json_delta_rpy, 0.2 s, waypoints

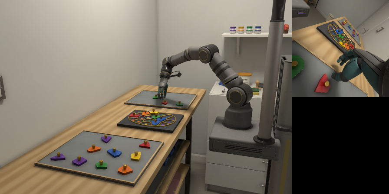R 491 -110 63, 1 1 -100, 13 99 1, 33, tips 12 16 104, 20 62 105, 5 62 105. Base. Camera 29 1360 512, 35 -90 -28, -93 -36 -2

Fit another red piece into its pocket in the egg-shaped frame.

{"arm": {"position": {"x": -0.5, "y": -38.5, "z": -10.5}, "rotation": {"roll": -0.1, "pitch": 0.5, "yaw": 7.0}, "thumb": {"thumb_x": 0.0, "thumb_y": -0.7, "thumb_z": -0.1}, "index": {"index_x": 0.0, "index_y": -0.6, "index_z": 0.0}, "middle": {"middle_x": 0.0, "middle_y": 0.1, "middle_z": 0.0}}}
